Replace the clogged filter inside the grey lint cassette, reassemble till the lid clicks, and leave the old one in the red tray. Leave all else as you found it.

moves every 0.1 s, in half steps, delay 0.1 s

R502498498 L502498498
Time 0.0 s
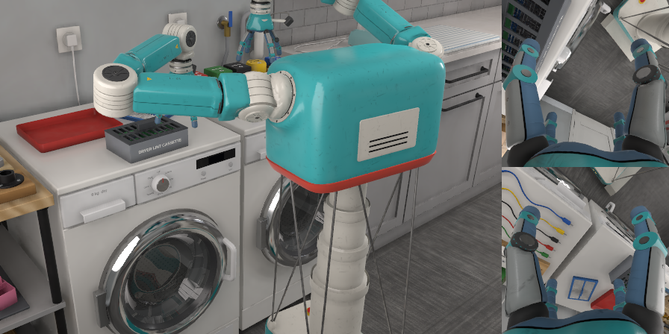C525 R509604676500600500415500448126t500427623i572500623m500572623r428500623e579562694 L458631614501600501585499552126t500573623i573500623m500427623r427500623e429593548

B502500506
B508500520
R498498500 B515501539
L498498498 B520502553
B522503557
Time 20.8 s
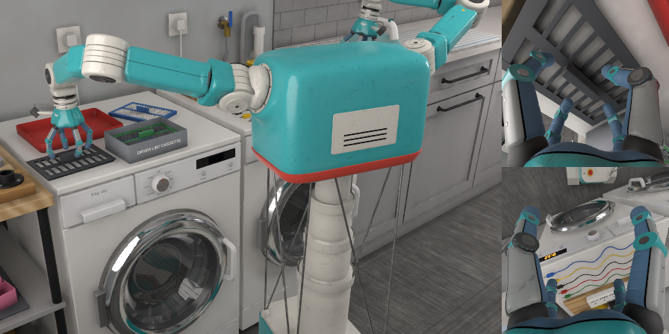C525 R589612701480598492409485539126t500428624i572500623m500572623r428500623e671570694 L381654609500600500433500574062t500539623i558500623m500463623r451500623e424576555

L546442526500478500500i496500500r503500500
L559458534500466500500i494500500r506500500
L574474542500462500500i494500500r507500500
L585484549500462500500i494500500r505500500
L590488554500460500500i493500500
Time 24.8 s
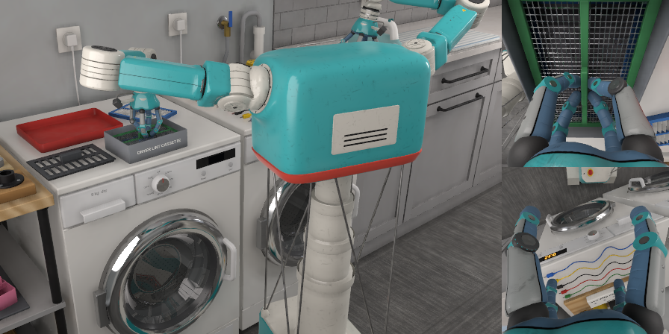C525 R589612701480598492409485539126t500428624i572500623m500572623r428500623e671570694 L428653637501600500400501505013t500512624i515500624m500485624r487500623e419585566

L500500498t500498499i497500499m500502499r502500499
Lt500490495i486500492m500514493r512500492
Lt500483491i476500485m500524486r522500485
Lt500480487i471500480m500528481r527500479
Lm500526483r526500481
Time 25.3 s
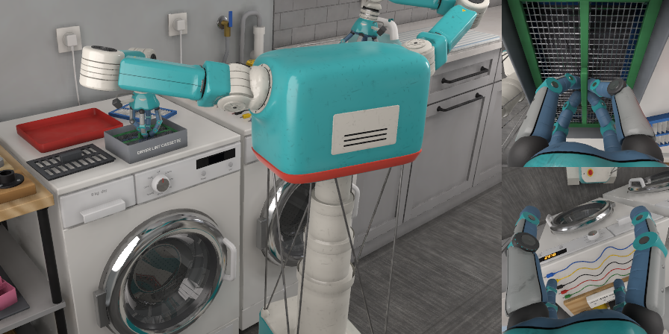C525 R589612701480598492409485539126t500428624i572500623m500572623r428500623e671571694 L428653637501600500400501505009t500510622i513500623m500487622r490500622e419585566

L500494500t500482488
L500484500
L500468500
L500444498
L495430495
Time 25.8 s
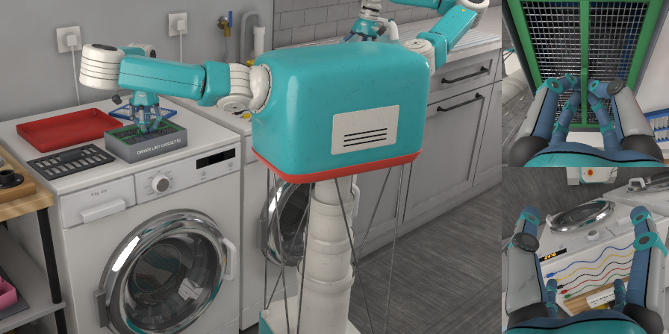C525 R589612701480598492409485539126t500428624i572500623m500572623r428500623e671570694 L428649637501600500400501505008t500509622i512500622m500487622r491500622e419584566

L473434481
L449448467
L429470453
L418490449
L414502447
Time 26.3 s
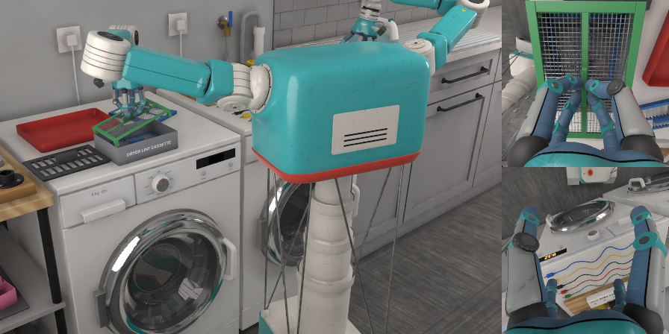C525 R589612701480598492409485539126t500428624i572500623m500572623r428500623e671570694 L416636629501600500400501505008t500509622i512500623m500487622r491500622e423576558

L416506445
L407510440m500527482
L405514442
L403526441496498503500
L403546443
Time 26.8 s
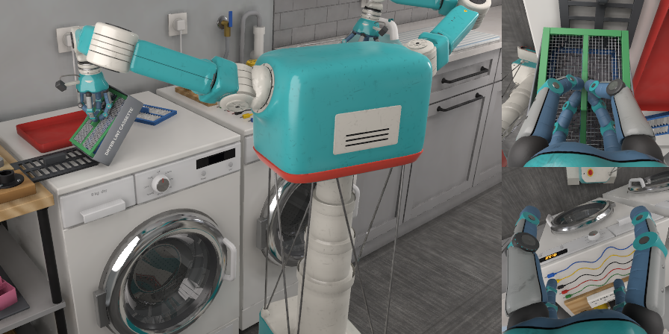C525 R590612701480598492409485539126t500428624i572500623m500572623r428500623e671570694 L394634616501600501400501505005t500506620i509500621m500487622r490500622e428571553

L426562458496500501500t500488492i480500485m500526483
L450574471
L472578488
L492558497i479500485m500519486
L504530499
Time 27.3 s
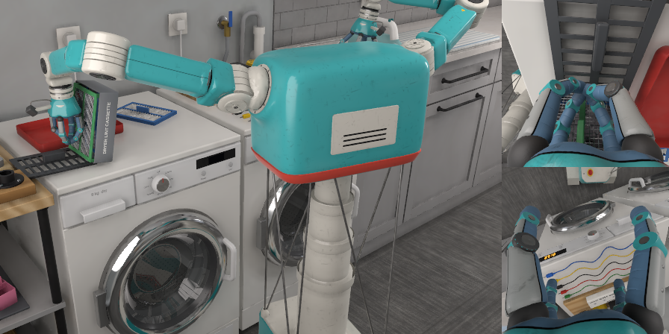C525 R589612701481598492409485539126t500428624i572500623m500572623r428500623e671571694 L380650608502600499400502505000t500503619i507500620m500494619r493500621e425575555

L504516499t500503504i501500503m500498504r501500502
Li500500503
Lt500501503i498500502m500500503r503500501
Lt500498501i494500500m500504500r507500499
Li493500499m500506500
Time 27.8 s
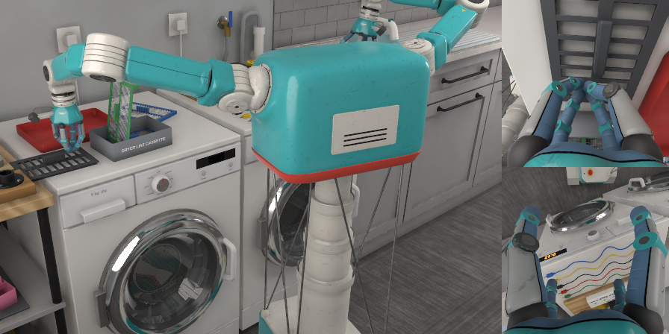C525 R589612701480598492409485539126t500428624i572500623m500572623r428500623e671570694 L380653608501600499400501505000t500505623i509500624m500492624r490500625e424576555

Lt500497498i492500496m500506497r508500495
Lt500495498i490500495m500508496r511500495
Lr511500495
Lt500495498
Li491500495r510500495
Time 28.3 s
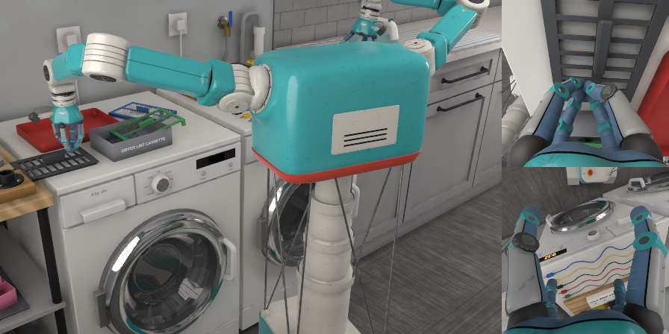C525 R589612701480598492409485539126t500428624i572500623m500572623r428500623e671570694 L380653608501600499400501505000t500504624i508500625m500493624r492500625e424576555

L500490500t500498498i493500496m500505497r508500496
L502474500t500507500i503500498m500496499r498500498
L504454501502500498500t500518500i514500499m500485499r486500498
L511436509503500495500t500521500i518500499m500481500r482500498
L525432523505500495500
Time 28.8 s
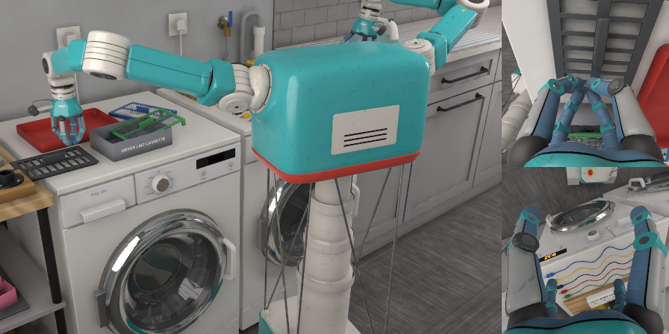C525 R589612701480598492409485539126t500428624i572500623m500572623r428500623e671570694 L381647608502600500400502505016t500516624i515500623m500486623r486500624e425575555

L546442540505500495500
L562458556505500495500
L573476565505500495500i501500500
L578490568505500495500
L578496570503500495500
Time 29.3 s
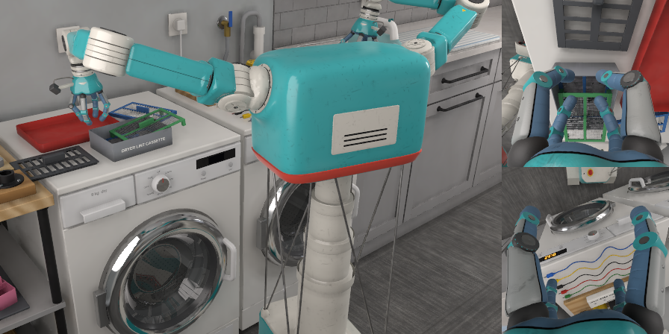C525 R589612701480598492409485539126t500428624i572500623m500572623r428500623e671570694 L396636622506600505400506505039t500527623i527500623m500474624r473500623e426573554

L578500570503500495500
L578502570505500495500
L574504567505500495500
L569504561505500495500
L558506553503500495500
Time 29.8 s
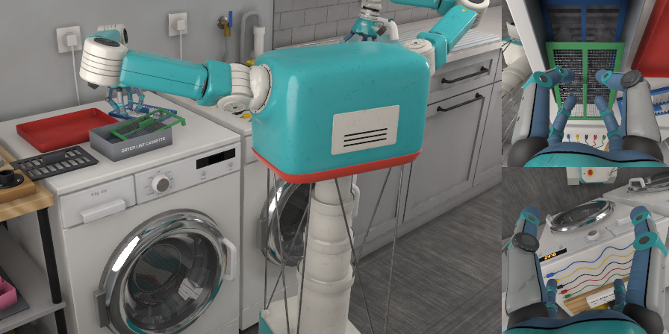C525 R589612701480598492409485539126t500428624i572500623m500572623r428500623e671570694 L417636640510599509401510505039t500527623i527500623m500474624r473500623e421580562

L544506538504500497500
L528504525504500497500
L514500510
hold
hold
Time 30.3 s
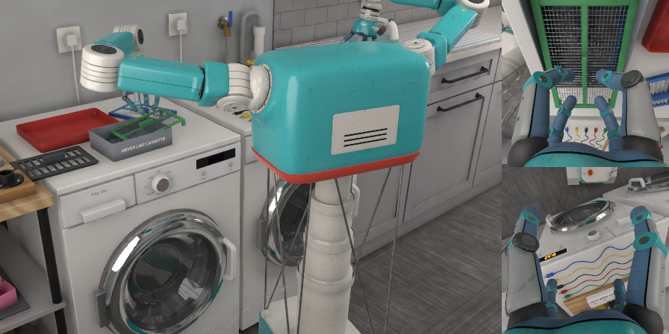C525 R589612701480598492409485539126t500428624i572500623m500572623r428500623e671570694 L425638648512599511401512506039t500527623i527500623m500474624r473500623e418586569

L500520498t500496500i496500500m500504500r504500500
L499540496t500495500i494500500m500506500r505500500
L502544498t500495500m500506500r505500500
L504536501502500500500t500495500i494500500m500506500r505500500e499506504
L505526503t500495500i494500500m500506500r505500500
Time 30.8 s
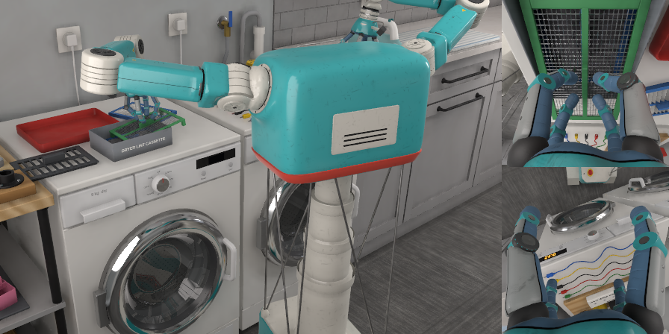C525 R589612701480598492409485539126t500428624i572500623m500572623r428500623e671570694 L425646648512599511401512506029t500521623i522500624m500479624r478500623e417588569

L502514502t500495500i494500500m500506500r505500500
L502508500t500495500i494500500m500507500r505500500
Lt500495500i494500500m500507500r506500500
Lt500495500i494500500m500506500r506500500
Lt500499499i493500499m500501499r506500499
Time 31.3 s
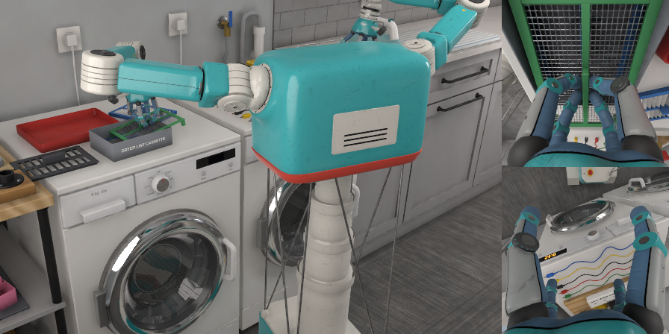C525 R589612701480598492409485539126t500428624i572500623m500572623r428500623e671570694 L426649648513599512401512506014t500514624i514500624m500487624r485500624e417589570

Lt500496498i494500497m500507497r506500498
Lt500488494i483500490m500518490r516500491
Lt500481489i475500482m500527482r525500483
Lt500480487i472500479m500529479r527500480
Lt500481488i473500480
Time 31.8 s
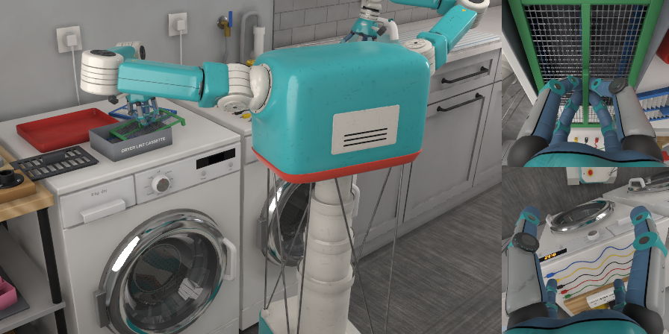C525 R589612701480598492409485539126t500428624i572500623m500572623r428500623e671570694 L426649648513599512401512506008t500512623i510500623m500490623r488500623e417589570

hold
L500496500
L500490500498500502500
L502480502495500507500
L505468503491500511500
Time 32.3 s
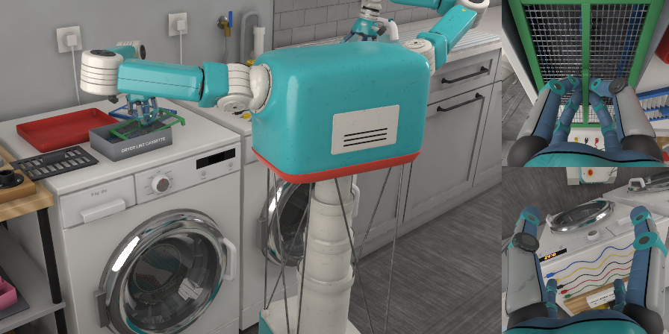C525 R589612701480598492409485539126t500428624i572500623m500572623r428500623e671570694 L426648648512599511401511506008t500512622i510500623m500490623r488500623e417589570

L506460503488500514500
L506458503488500516500
L506464503490500514500
L502478502
L502490500
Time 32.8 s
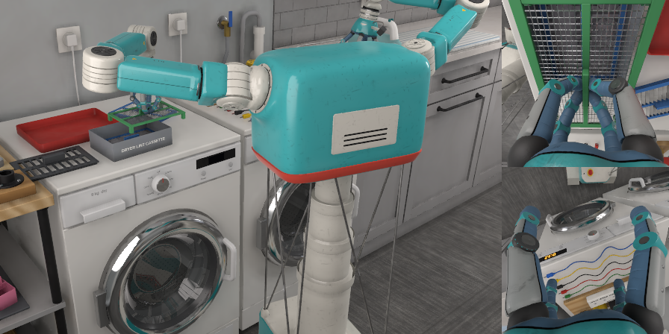C525 R589612701480598492409485539126t500428624i572500623m500572623r428500623e671570694 L427639649500600501400499505008t500512622i510500623m500490623r488500623e416589576

hold
hold
L500488498
L493476493
L475472477
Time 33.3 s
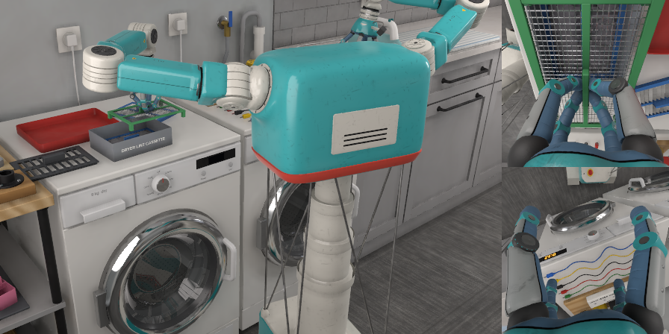C525 R589612701480598492409485539126t500428624i572500623m500572623r428500623e671570694 L427637649500600501400500505008t500512622i510500623m500490623r488500623e416589577

L454476462498502500500
L434486444
L421496436500502500500
L416502431500502500500
L416506431500502500500
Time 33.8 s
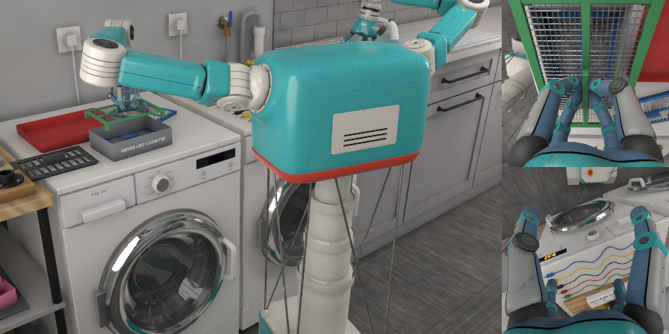C525 R589612701480598492409485539126t500428624i572500623m500572623r428500623e671570694 L411634637500600500400500506008t500512622i510500623m500490623r488500623e419582566

L416506431500502498500
L414506431
L414506433500504500500
L416508433
L416510431
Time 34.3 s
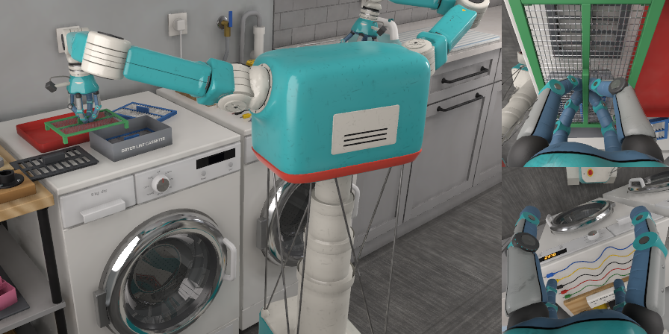C525 R589612701480598492409485539126t500428624i572500623m500572623r428500623e671570694 L387637619501600500400501509008t500511622i510500623m500490623r488500623e424575557

L418516432498502500500
L430532445
L448548459500502500500
L470554476
L491548491
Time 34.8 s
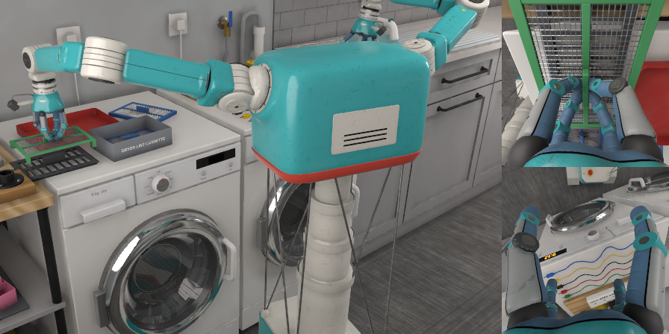C525 R589612701480598492409485539126t500428624i572500623m500572623r428500623e671570694 L369646604501600500401501510008t500511622i510500623m500490623r488500623e423578557

L500532498
L502518500
L502506500
hold
hold
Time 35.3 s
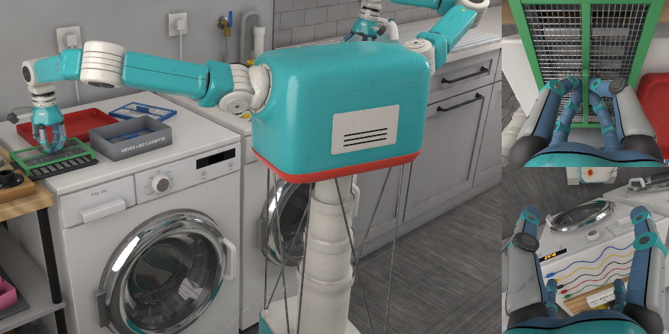C525 R589612701480598492409485539126t500428624i572500623m500572623r428500623e671570694 L369653604501600500401501510008t500511622i510500623m500490623r488500623e422581558

hold
L500498500t500486492i479500487m500522486r521500487
L500500500t500495497i492500496m500508496r508500496
L500500498498500500500t500501500i501500500m500499500r499500500
L499496496t500502500i502500500m500498500r498500500
L500492498t500503500i503500500m500497500r497500500
L502488500t500504499i504500499m500496499r496500499
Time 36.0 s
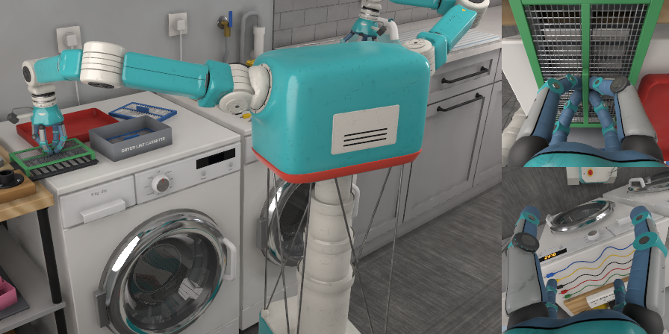C525 R589612701480598492409485539126t500428624i572500623m500572623r428500623e671570694 L368653603501600499401501510013t500514623i513500623m500488623r486500623e422581558

L502470500t500513499i514500499m500485499r487500499
L509450505t500512500i514500500r487500500
L531444522t500507501i510500501m500490501r492500501
L556450541500498500500m500496501
L574466554500496502500i501500500
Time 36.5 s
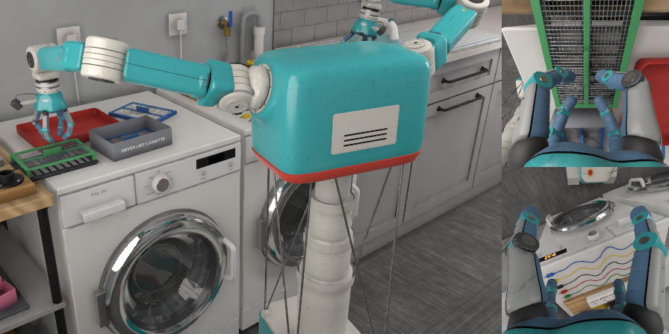C525 R589612701480598492409485539126t500428624i572500623m500572623r428500623e671570694 L373643607500600499401500510039t500527623i526500623m500474623r473500623e423578557

L583484563
L586496567502498500500
L588502569502496500500
L588504567
L586508565500498502500
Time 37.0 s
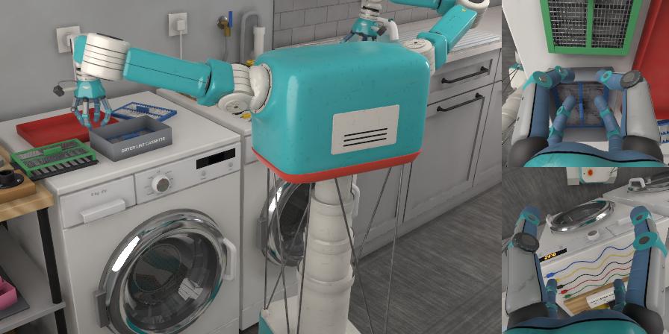C525 R589612701481598492409485539126t500428624i572500623m500572623r428500623e671570694 L396640624499600500400499507040t500527623i526500623m500473623r473500623e424576557

L579514562502496502500
L572516555e483526537
L556516541
L538510529500498500500
L520506513
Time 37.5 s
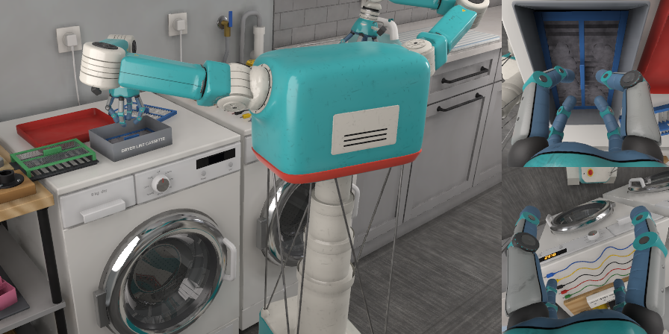C525 R589612701480598492409485539126t500428624i572500623m500572623r428500623e671571694 L414645638498600500400498505040t500526623i526500623m500473623r473500623e419583565

hold
hold
hold
L502522498t500495500i495500500m500506500r505500500
L503546495502502500500
L501552496t500495500i495500500m500506500r505500500
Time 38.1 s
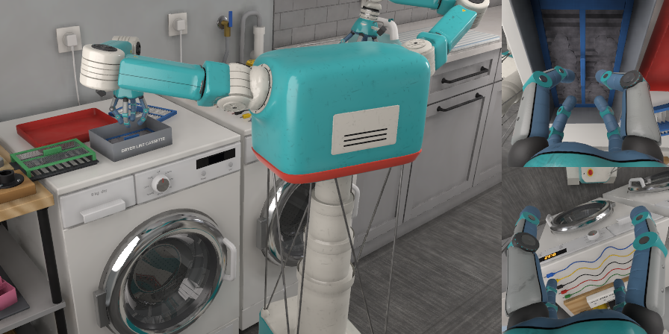C525 R589612701480598492409485539126t500428624i572500623m500572623r428500623e671570694 L416647640498600500400498504037t500525623i526500623m500474624r474500623e418585567

L500542498t500495500i495500500m500506500r506500500
L500530500t500495500i495500500m500506500r506500500
L500520498t500495500i495500500m500506500r506500500
Lt500495500i495500500m500506500r506500500
Lt500495500i495500500m500506500r506500500
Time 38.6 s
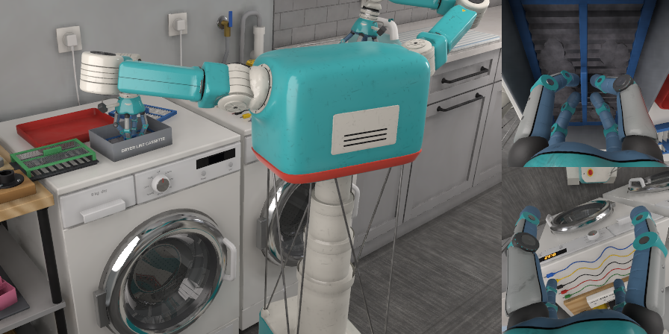C525 R589612701480598492409485539126t500428624i572500623m500572623r428500623e671571694 L416658639499600501400498505020t500517623i518500623m500483624r483500624e418589568

Lt500495500i495500500m500507499r506500500
L500498500i495500500m500501499r506500500
Lt500498499i498500499m500504498r504500498
Lt500492496i489500494m500514493r512500493
Lt500486492i480500488m500523487r520500487
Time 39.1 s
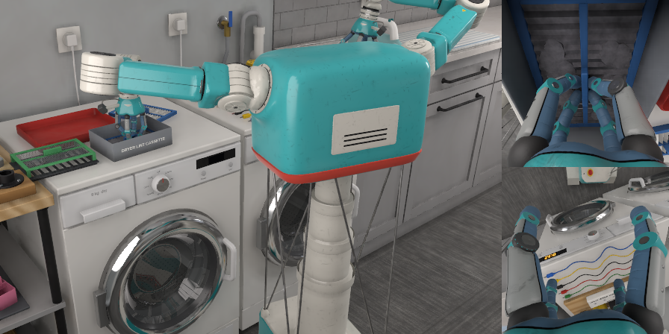C525 R589612701480598492409485539126t500428624i572500623m500572623r428500623e671571694 L416658639498600501400498505012t500512624i514500624m500487624r488500624e418589568

Lt500483489i476500484m500527482r525500483
Lm500525483r524500484
Lt500485490
L502494498i478500486
L502484498
L500470500
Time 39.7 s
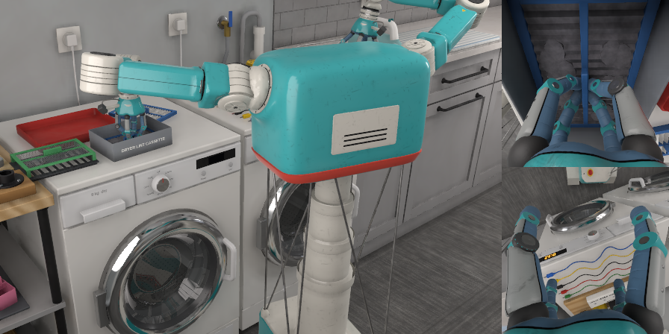C525 R589612701480598492409485539126t500428624i572500623m500572623r428500623e671571694 L416658639499600501400499505008t500510622i512500622m500489623r489500623e418589568

L500450500
L500436500
L502434498498500498500
L502442498
L500464500
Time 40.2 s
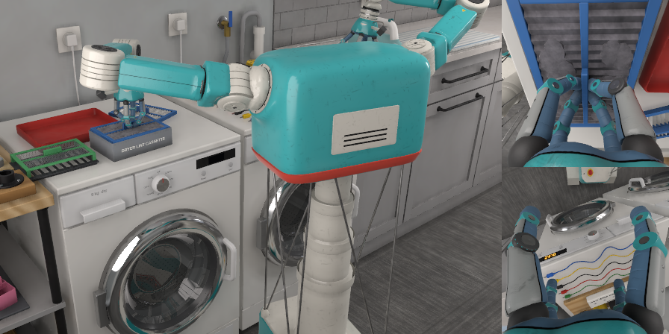C525 R589612701480598492409485539126t500428624i572500623m500572623r428500623e671571694 L416646639499600500400499505008t500510622i512500622m500489623r489500623e419585567

hold
hold
hold
L500488498
L494476501
L473472512
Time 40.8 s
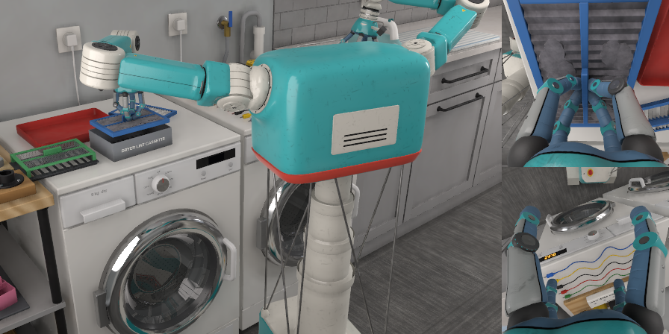C525 R589612701480598492409485539126t500428624i572500623m500572623r428500623e671571694 L416641639499600500400499505008t500510622i512500622m500489623r489500623e419584567

L451478523
L430490532500502500500
L416500538
L409508541500502500500
L409510541
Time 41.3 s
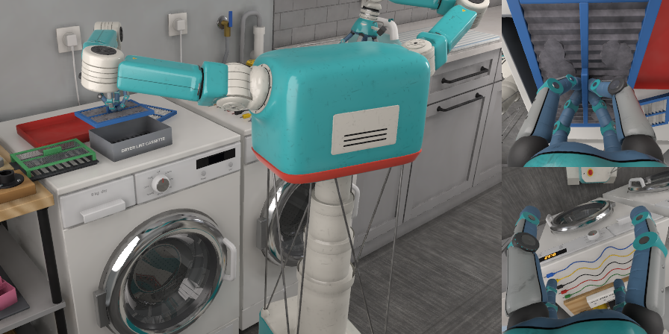C525 R589612701480598492409485539126t500428624i572500623m500572623r428500623e671571694 L402637646500600500400500506008t500510622i512500622m500489623r489500623e416589575

L409512541
L409512541502502502500
L416516538
L426520532500502502500
L445528524500502502500
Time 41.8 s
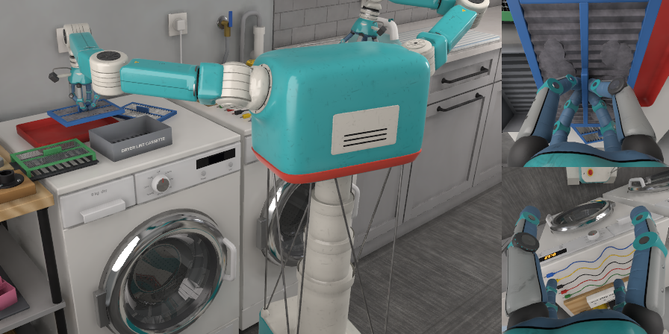C525 R589612701480598492409485539126t500428624i572500623m500572623r428500623e671571694 L377641657500600500400500508008t500510622i512500622m500489623r489500623e416596596

L466530515
L485520506
hold
L500498498
hold
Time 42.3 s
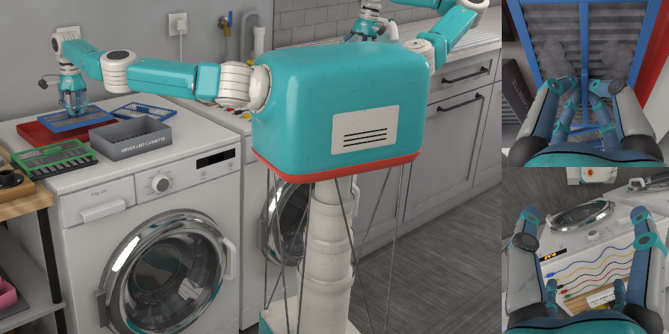C525 R589612701480598492409485539126t500428624i572500623m500572623r428500623e671571694 L369648661499600500400499508008t500510622i512500622m500489623r489500623e419599608

L500498498t500486491i478499485r523499484
L497514496
L495534495
L495542497
L498540498
L500528500
